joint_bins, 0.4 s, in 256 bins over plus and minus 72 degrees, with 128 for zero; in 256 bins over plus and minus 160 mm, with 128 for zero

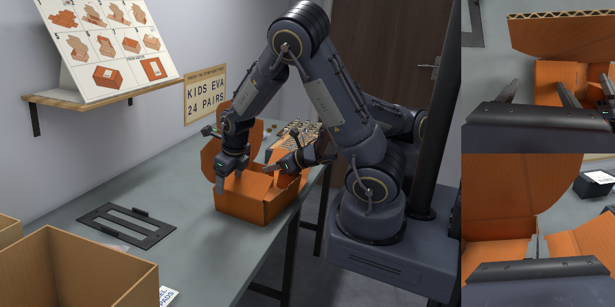R joints -71 90 -55 137 8 -54 58, 455 -118 72, 87 -1 -50, -1 -100 0, 2. L joints 3 28 8 115 -21 25 16, 457 138 126, 23 -27 -94, -10 -96 25, 80. Torso joints 492. Base. Camera -52 1020 613, 46 -81 -37, -86 -51 3

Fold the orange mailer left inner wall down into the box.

128 128 128 128 128 128 128 0 107 140 113 128 119 117 147 140 128 128 128 128
